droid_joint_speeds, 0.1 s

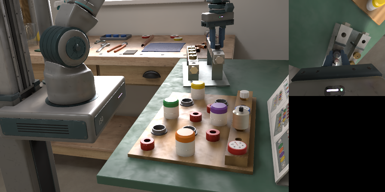R joints -58 38 -27 85 19 61 86, 498 366 137, 0 0 -100, -86 -51 0, 25. Torso joints 551. Base. Camera 483 -825 397, -21 91 -36, 98 21 -6

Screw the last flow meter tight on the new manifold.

[-0.26, 0.10, -0.42, 0.00, 0.32, 0.08, 1.78, 0.81, 0.000, 0.000, 0.000, 0.00]
